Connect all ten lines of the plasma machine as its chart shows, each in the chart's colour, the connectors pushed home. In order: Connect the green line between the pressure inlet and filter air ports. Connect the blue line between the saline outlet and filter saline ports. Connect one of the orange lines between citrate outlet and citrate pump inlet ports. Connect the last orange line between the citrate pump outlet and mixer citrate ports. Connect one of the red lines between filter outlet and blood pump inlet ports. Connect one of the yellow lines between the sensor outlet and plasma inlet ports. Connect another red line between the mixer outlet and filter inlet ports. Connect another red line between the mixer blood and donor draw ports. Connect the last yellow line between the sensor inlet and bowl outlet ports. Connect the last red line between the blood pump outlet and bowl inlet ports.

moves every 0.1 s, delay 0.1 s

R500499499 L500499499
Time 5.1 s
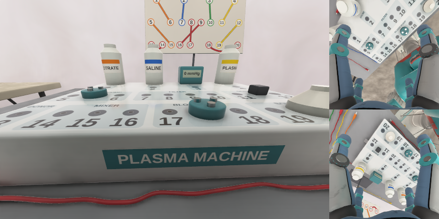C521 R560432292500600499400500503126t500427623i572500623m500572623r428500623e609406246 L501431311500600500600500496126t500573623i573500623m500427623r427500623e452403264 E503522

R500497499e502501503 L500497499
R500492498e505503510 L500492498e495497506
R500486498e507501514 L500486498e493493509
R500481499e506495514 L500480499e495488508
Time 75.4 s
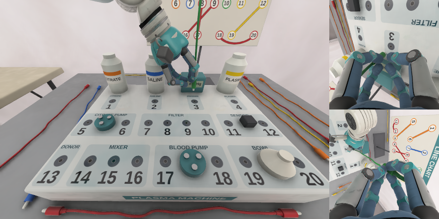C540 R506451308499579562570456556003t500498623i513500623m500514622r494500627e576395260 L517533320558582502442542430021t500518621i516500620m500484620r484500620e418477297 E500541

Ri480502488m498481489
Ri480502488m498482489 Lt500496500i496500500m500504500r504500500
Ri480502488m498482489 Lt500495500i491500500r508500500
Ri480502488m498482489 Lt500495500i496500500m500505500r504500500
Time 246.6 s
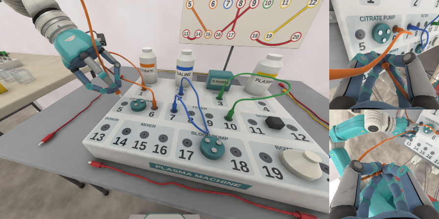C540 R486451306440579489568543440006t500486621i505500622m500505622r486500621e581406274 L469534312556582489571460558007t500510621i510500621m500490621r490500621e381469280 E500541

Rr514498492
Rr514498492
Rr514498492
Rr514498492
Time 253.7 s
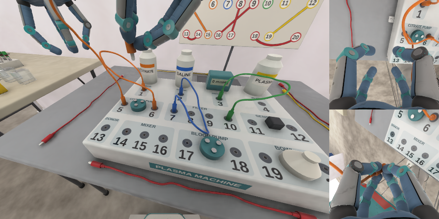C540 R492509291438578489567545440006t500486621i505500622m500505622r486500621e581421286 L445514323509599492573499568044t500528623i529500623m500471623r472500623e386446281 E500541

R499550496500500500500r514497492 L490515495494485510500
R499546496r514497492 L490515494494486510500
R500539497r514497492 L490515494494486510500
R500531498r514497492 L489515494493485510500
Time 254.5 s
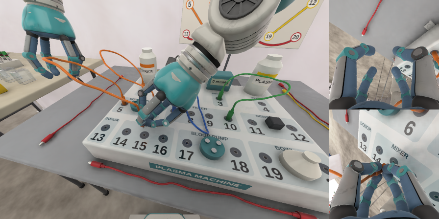C540 R491543289438577489567545441006t500486621i505500622m500505622r486500621e570444297 L435528318488595471532531590044t500528623i529500623m500471623r471500623e393451287 E500541

R500500499t501510495r514497492 L489515494494486510500
Rr514497492 L490515495494485510500
Rt501510495r514497493 L489515494494485510500
Rt501510495r514497493 L489515494494486509500
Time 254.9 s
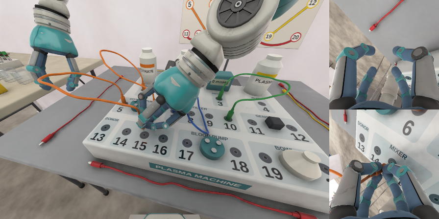C540 R491544289438578489567545441006t500485621i505500622m500505622r486500621e570445297 L430536316482589459506543590044t500528623i529500623m500471623r471500623e396456289 E500541

Rt501510495r514497493 L489516494493486509500
Rt501506497i487500492m500488492r508497496 L489515495494486510500
Rt501505497i488500493m500489493r507497497 L489515494494486510500
Rr508500496 L489515494494485510500
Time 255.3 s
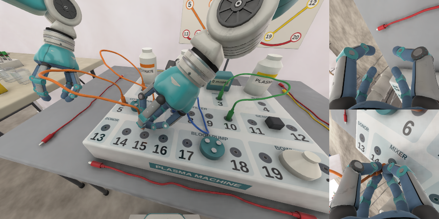C540 R491544289438578489567545441006t500485621i505500622m500505622r486500621e570445297 L425543313480582446480551584044t500528623i529500623m500471623r471500623e399463291 E500541

L489515494494485510500
L489515494494486510500
L488516494494487509500
L486519493495489508500
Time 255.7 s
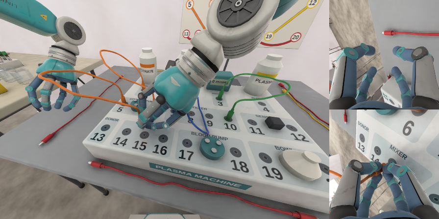C540 R491544289438578489567545441007t500485621i506500623m500506622r486500621e570445297 L420550311482573434454553571044t500528623i529500623m500471623r471500623e402471292 E500541

L486519493496492506500
L489515494498495503500
L492510495
L496504497
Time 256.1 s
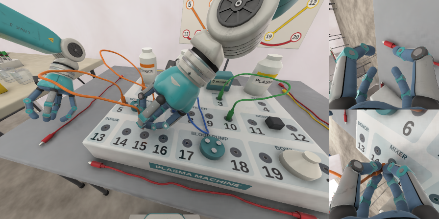C540 R491544289438578489567545441007t500485621i506500623m500506622r486500621e570445297 L415558308485567427441553561044t500528623i529500623m500471623r471500623e403479292 E500541

hold
hold
R501502498499500499500
R501506497498500499500
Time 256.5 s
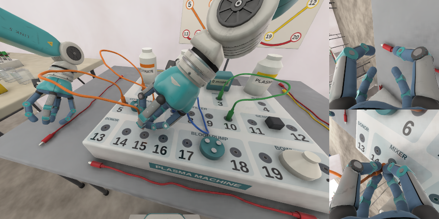C540 R491544289438578489567545441007t500485621i506500623m500506622r486500621e570445297 L414559308485567427440553561044t500528623i529500623m500471623r471500623e402480292 E500541

R501507497
R501506498499500499500
R500506498
R500505499
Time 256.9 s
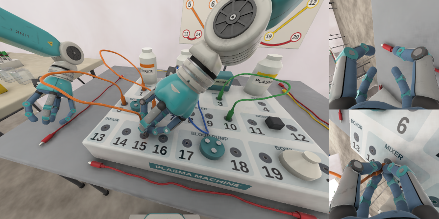C540 R492548288439578487567542439007t500485621i506500623m500506622r486500621e569448298 L414559308485567427440553561044t500528623i529500623m500471623r471500623e402480292 E500541

hold
R500501499t500508497i484500490m500485490r511500494
Rt500509495i482500487m500482488r514500492
Rt500511495i479500486m500480486r517500491
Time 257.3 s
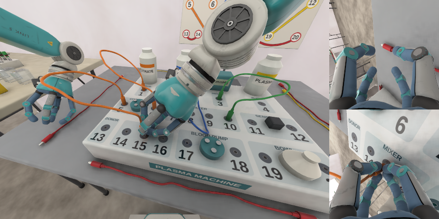C540 R492549288439578487567543440006t500485621i506500623m500505622r486500621e569449298 L414559308485567427440553561044t500528623i529500623m500471623r471500623e402480292 E500541

Rt500513493i477500483m500477484r519500489
R501500500t500514492i475500480m500475481r521500486
Rt500519488i469500473m500470474r528500480
Rt500528477i460500452m500461453r538500462
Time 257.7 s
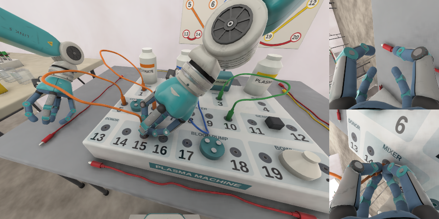C540 R492549288439578487567542439004t500487620i505500622m500504622r486500621e569449298 L414559308485567427440553561044t500528623i529500623m500471623r471500623e402480292 E500541

Rt500530473i458500443m500460445r541500454
R500502500
R499505500r541500453
R499508500
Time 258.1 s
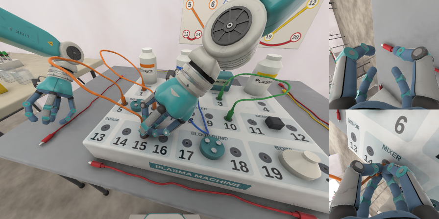C540 R492549288439578487567542440002t500488620i505500622m500503621r486500621e569449298 L414559308485567427440553561044t500528623i529500623m500471623r471500623e402480292 E500541

R499511500
R498512500
R499510500
hold
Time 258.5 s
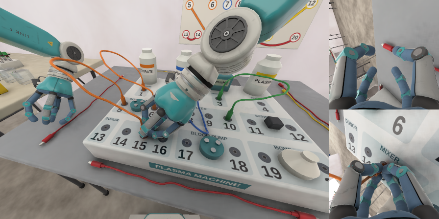C540 R491551289438578487567543440002t500488620i504500622m500504621r486500621e569452299 L414559308485567427440552561044t500528623i529500623m500471623r471500623e402480292 E500541

R499508500
R499505500
R499502500
R499501500
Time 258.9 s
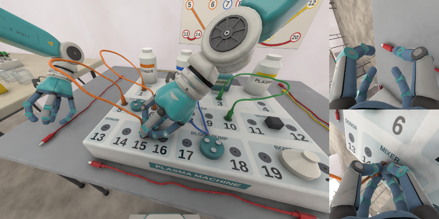C540 R492551288439578487567543439002t500488620i504500622m500503621r486500621e569452299 L414559308485567427440553561044t500528623i529500623m500471623r471500623e402480292 E500541

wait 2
Rt500527477i461500451m500462453r539500459
Rt500515490i476500477m500478479r526500481
Rt500497500i505500497m500506498r502500498
Rt500490503i517500501m500518502r492500502
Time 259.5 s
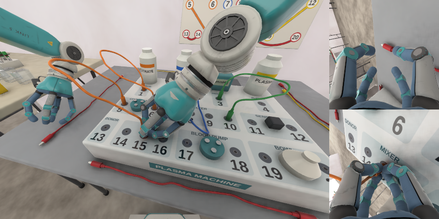C540 R492551288439578487567542439002t500488620i505500622m500504621r486500621e569451299 L414559308485567427440553561044t500528623i529500623m500471623r471500623e402480292 E500541

Rt500489504r491500502
Rt500490504r492500503
R499500499t500497502i512500504m500511504
R500501499t500501500i512500504m500511504r499500501
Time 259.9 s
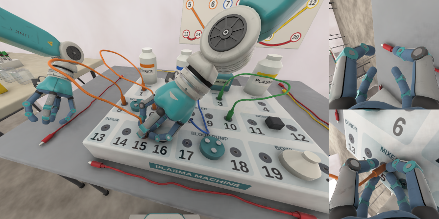C540 R491551289439578487567543439023t500477623i514500620m500514620r478500623e569451299 L414559308485567427440553561044t500528623i529500623m500471623r471500623e402480292 E500541

R502498499i513500504m500512503r501500499 L499500497t500495500i495500500m500505500r505500500
R505493500500500500500i514500504m500513504r502500499 L498503492
R510483501i512500504m500512504 L497506486t500498500i498500500m500502500r502500500
R515472502i509500503m500507502 L497509481501500500500t500495498i492500497m500508497r508500497e490496496
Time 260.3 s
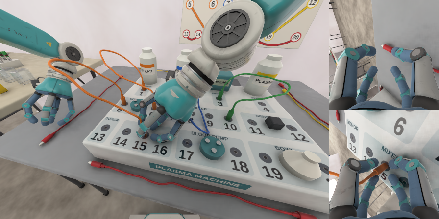C540 R492549289439578487567542439030t500478623i522500623m500522623r478500623e569449298 L414560306485567427440553561038t500525623i526500623m500474623r474500623e401480291 E500541

R520463502i498500500m500498499 L497511481t500499500i499500500m500501500r501500500
R524459503i494500498m500494498 L498511487t500493497i489500496m500511496r511500496
R523462503i493500498 L499511492t500487495i482500492m500518492r518500492
R518469502 L500509496t500502501i503500501m500497501r497500501
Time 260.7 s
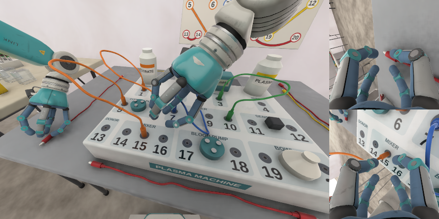C540 R501535291439578488567543439034t500478623i526500624m500525624r478500623e581438295 L412565299485568428440552561029t500521622i521500622m500479622r479500622e398480290 E500541

R511480501 L500505498t500507503m500491504r491500504
R505491500 Lt500510504i512500505r485500506
Lt500507502r490500503
Lt500508503r492500503
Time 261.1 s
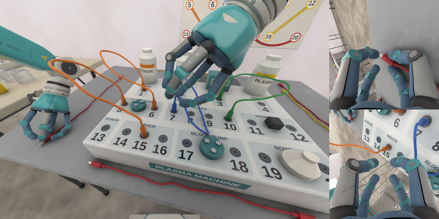C540 R506526292439578488567543440030t500478623i522500623m500522623r478500623e590433291 L412568299485568428440552561028t500519621i522500622m500478623r481500621e398481290 E500541

Lt500500502i496500500m500505500r500500502
Lt500499502m500505500r501500502
Lt500498501m500505500r502500501
L499501498t500497501i496500500m500505500r503500501
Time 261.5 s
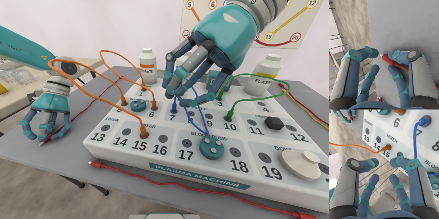C540 R506526291439578487567543440030t500478623i522500623m500522623r478500623e590433291 L412568299485568428440552561026t500518622i521500623m500480623r482500622e398481290 E500541

Lt500501501i496500501m500505500r499500501
Li496500501m500505500
Li495500500m500506500r498500500
Li494500499m500506499
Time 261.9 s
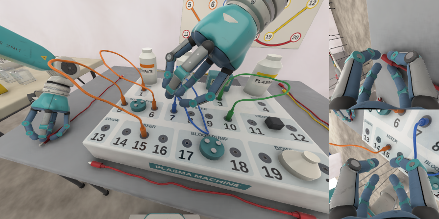C540 R506527292439578487567543440030t500478623i522500623m500522623r478500623e590433290 L412568299485568428441552561019t500516623i517500624m500485623r483500623e398481289 E500541

Li494500500m500506500
Li495500500m500505500
Li495500500m500505500
Li494500500m500506500
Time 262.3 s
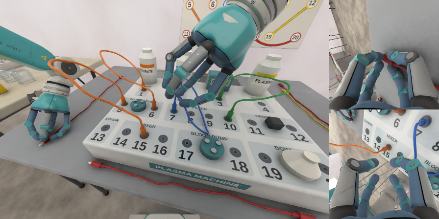C540 R506527291439578487567543440030t500478623i522500623m500522623r478500623e590433290 L412568299485568428441552561012t500516623i511500624m500491624r483500622e398481289 E500541

Li494500500
Lt500500501i497500498m500503498r500500501
Lt500493497i487500491m500513491r510500495
Lt500486493i477500483m500523483r520500489
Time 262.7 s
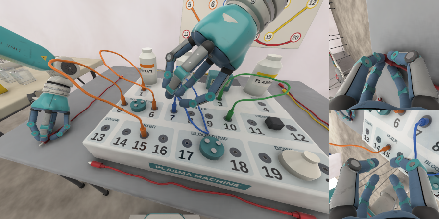C540 R506527291439578487567543440030t500478623i522500623m500522623r478500623e590433290 L412568299485568428441552561010t500516623i508500625m500494625r483500622e398481289 E500541

Lt500482489i472500478m500527478r526500483
Lt500485491i476500482m500524481r522500487
Lt500483490i475500480m500526479r523500486
hold
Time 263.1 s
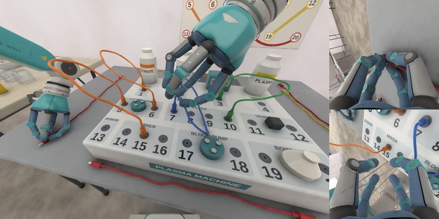C540 R506527291439578487567543440030t500478623i522500623m500522623r478500623e590433290 L412568298485568428441552561005t500514622i505500622m500495622r486500621e398482289 E500541

hold
L500491499t500484490r522500485
L500481499
L500465500501501499500t500489494i481500487m500519487r515500491
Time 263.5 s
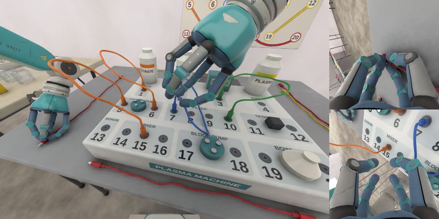C540 R506527291439578487567543440030t500478623i522500623m500522623r478500623e590433290 L412567298485567428440552561005t500514622i506500622m500496622r486500621e398481289 E500541

Rt500496500i504500500m500504500r496500500 L500452500i482500487
R501497499502498500500t500494500i506500500m500505500r494500500 L500445499502502498500
R501496500504494500500i505500500m500505500 L500444499503503497500i481500487
R502493500507490500500 L500443499504503496500
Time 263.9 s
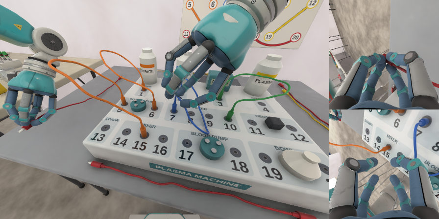C540 R506526292439578487568543441036t500475623i525500623m500525623r476500623e590432290 L412548298485569429443552563005t500514622i506500622m500496622r486500622e391466287 E500541

R504492500509487500500 L500442499504504495500
R504490500510485500500 L500442499505505493500
R504491500510484499500 L500443499506506493500e487464479
R504490500510484499500 L500442499507507492500
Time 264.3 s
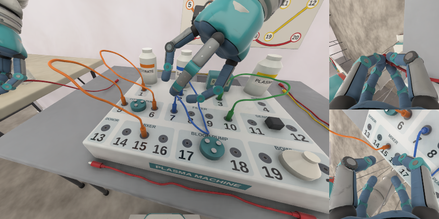C540 R508523292441580486577550460042t500472623i527500623m500527623r472500623e592431289 L412524298486575436451551571005t500514622i506500622m500496622r486500622e383450280 E500541

R504490500510485500500 L500443499508507491500
R504490500510485500500 L499445499509508490500
R505491501510484500500 L499448499510509490500
R505492502510484500500e505498497 L500451498510509489500
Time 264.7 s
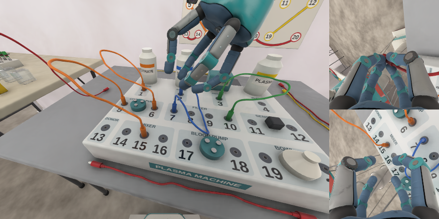C540 R509520292445582485584553488042t500472623i527500623m500528623r472500623e595430288 L412499299490585448466547582005t500514622i506500622m500496622r486500622e377436268 E500541

R506493501510484500500e504497497 L500453498510509488500
R507493501510485499500e507499497 L499455499511509488500
R508494502510485499500e508502497 L501456499511509489500
R509495502510484500500e508502497 L504455499511510489500
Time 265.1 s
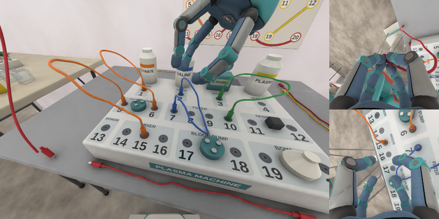C540 R512517294449585485583553516042t500472623i527500623m500528623r472500623e598430286 L412479298500593463486536592005t500514622i506500622m500496622r486500622e373431258 E500541

R509496502510484500500e508502497 L507455499511510488500
R508495502510484500500 L511456500511509488500
R508496502510484500500 L515456500511509488500
R509496503510485500500 L520455500511510489500
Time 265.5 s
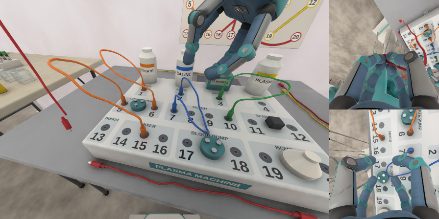C540 R516515295452587486576549544042t500472623i527500623m500528623r472500623e602431285 L415459299512597479505520598005t500514622i506500622m500496622r486500621e371427251 E500541

R509496502510485499500 L524456501511510489500e507487499
R509495502511484499500 L529458501511510488500t500487492i479500484m500521484r518501489e509486501
R508495502511484500500 L534463501511509488500t500488493i481500486m500519486r516501491
R508496502510485500500 L538474501511509488500t500489494i481500487m500519487r515501491
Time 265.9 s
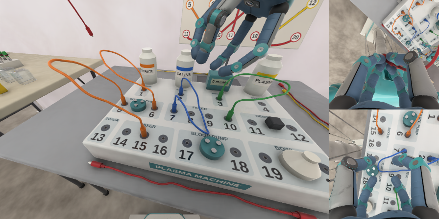C540 R520514296456589489562539568042t500472623i527500623m500528623r472500623e605431283 L426441300527596493522501598005t500514622i506500622m500496622r486500621e374422251 E500541

R509496503510485500500 L542484502511509488500r515501491
R509496502510484499500 L546493502510509489500r515501491
R508495502510484499500 L550498502509508490500r515501491
R509495503510484500500 L553500503508507491500r515501491e514494513
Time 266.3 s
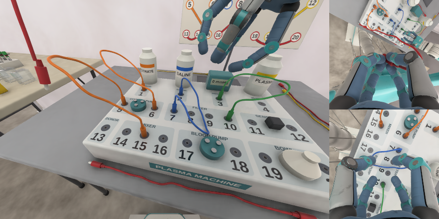C540 R524513298458590492544527586042t500472623i527500623m500528623r472500623e609432282 L445433301542591503534481592005t500514622i506500622m500496622r486500621e378420254 E500541

R509496502510485500500 L553500503507506492500m500518487r515501491e517493514
R509496502510485500500 L552499502507506493500r515501491e519493516
R508495502510484500500 L550498502506505493500r515502491
R508496502510484500500 L546499503505504494500r515502491
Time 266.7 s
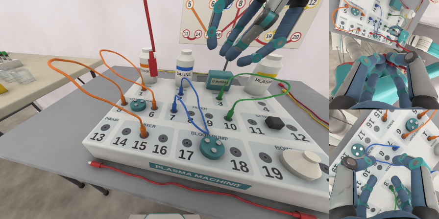C540 R527511299459591496521513597042t500472623i527500623m500528623r472500623e613433279 L468433303553584508540466585005t500514622i506500622m500496622r486500621e385417261 E500541

R509496502510484499500 L542500503504503496500r515502491
R509496502510485499500 L537499502503502497500r515502491
R509496502510485500500e507499493 L533498501503502497500r515502491
R509495502510484500500 L529498500r515502491
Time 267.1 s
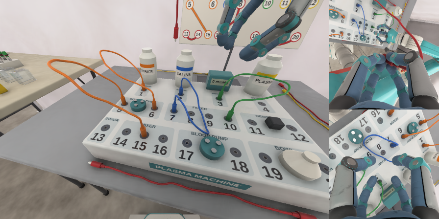C540 R531510301460591501497498600042t500472623i527500623m500528623r472500623e617434277 L487433305559580510542459581005t500514622i506500622m500496622r486500621e395415268 E500541

R508495502510484500500 L525499500r515502491
R509496502510485500500 L520499501r515502491
R509496502511485500500 L515499500r515502491
R508495502510485499500 L510501500r515502491
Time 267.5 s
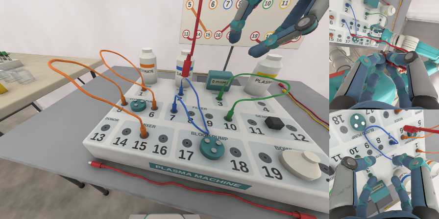C540 R535509302458591505474483595042t500472623i527500623m500528623r472500623e621434274 L499433306560579511542457580005t500514622i506500622m500496622r486500621e403413272 E500541

R508496502509485499500 L507506499501500499500r515502491
R506497502507489500500 L503513499r515502491e499502501
R504497500505493500500 L501519499500500500500r515502491e496503501
L500517499r515502491e496504502
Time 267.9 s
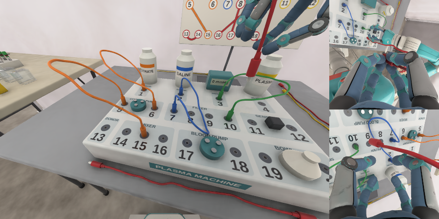C540 R539507304457590508455471584042t500472623i527500623m500528623r472500623e625436270 L502436306561579511542456579005t500514622i506500622m500496622r486500621e405413273 E500541

L499512499r515502491
R500499500500500500500 L499506499r515502491
R500499500 Lr515502491
R500499499 Lr515502491
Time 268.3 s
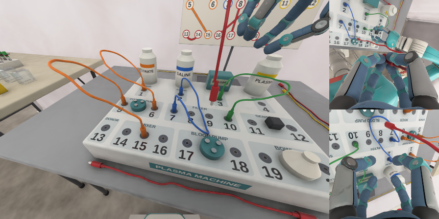C540 R539507304457590509452469582042t500472623i527500623m500528623r472500623e625436270 L502443306561579511542456580005t500514622i506500622m500496622r486500621e404414274 E500541

L500498499r515502491
Lr515502491
Lr515502491
Lr515502491
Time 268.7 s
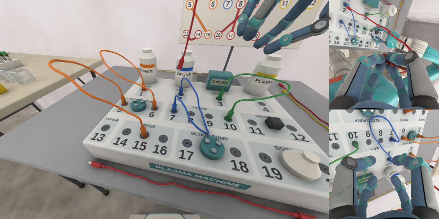C540 R539507304457590509452469582042t500472623i527500623m500528623r472500623e625436270 L502443306561579511542456580005t500514622i506500622m500496622r486500621e404414274 E500541

Lr515502491
Lr515503491
Lr515503491
Lr515503491
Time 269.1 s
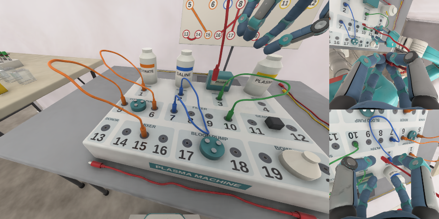C540 R539507304457590509452469582042t500472623i527500623m500528623r472500623e625436270 L502443306561579511542456580005t500514622i506500622m500496622r486500621e404414274 E500541

Lr515503491
Lr515503491
Lr515503491
Lr515503491
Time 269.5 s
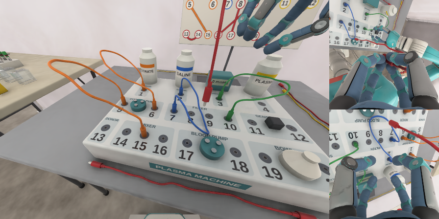C540 R539507304457590509452469582042t500472623i527500623m500528623r472500623e625436270 L502443306561579511542456580005t500514622i506500622m500496622r486500621e404414274 E500541

Lr515503491
Lr515503491
Lr515503491
Lr515503491
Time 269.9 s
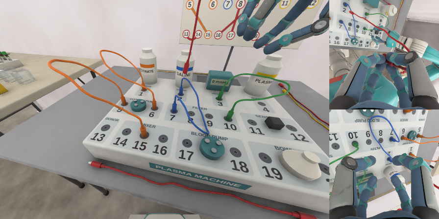C540 R539507304457590509452469582042t500472623i527500623m500528623r472500623e625436270 L502443306561579511542456580005t500514622i506500622m500496622r486500621e404414274 E500541

Lr515503491
Lr515503491
Lr515503491
Lr515503491
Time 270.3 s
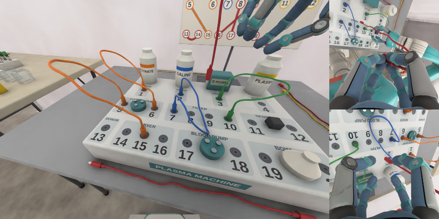C540 R539507304457590509452469582042t500472623i527500623m500528623r472500623e625436270 L502443306561579511542456580005t500514622i506500622m500496622r486500621e404414274 E500541

Lt501488493r515503491
Lt501488493r515503491
Lr515503491
Lt501489493r515503491
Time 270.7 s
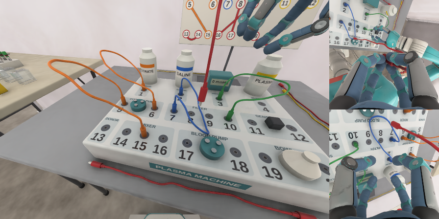C540 R539507304457590509452469582042t500472623i527500623m500528623r472500623e625436270 L502443306561579511542456580005t500514622i506500622m500496622r486500621e404414274 E500541

Lr515503491
Lt501489494r515503492
Lr515503492
Lt501488494r515503492
